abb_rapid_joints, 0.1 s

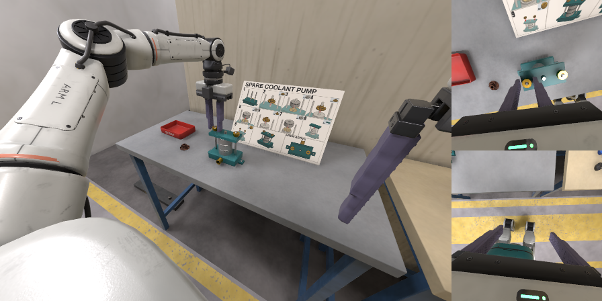R joints 125 24 -80 103 -52 104 -93, 318 -61 243, 0 0 -100, 0 -100 0, 128. L joints -49 139 38 59 126 -89 8, 542 438 138, 0 0 -100, 8 -100 0, 34. Torso joints 280. Base. Camera 138 56 407, 64 52 -57, 63 -78 0
T_ROB_R: MoveAbsJ [125.2,23.6,-79.9,102.6,-52.0,104.2,-93.1], vmax, fine, tool0;
T_ROB_R: g_MoveTo 128.0;
T_ROB_L: MoveAbsJ [-48.7,138.7,37.8,58.8,126.1,-88.7,7.7], vmax, fine, tool0;
T_ROB_L: g_MoveTo 34.4;
Set_torso [279.9];
Set_base [0.0,0.0,0.0];

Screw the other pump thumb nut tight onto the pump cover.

T_ROB_L: MoveAbsJ [-47.4,139.5,34.4,59.0,128.9,-87.3,34.2], vmax, fine, tool0;
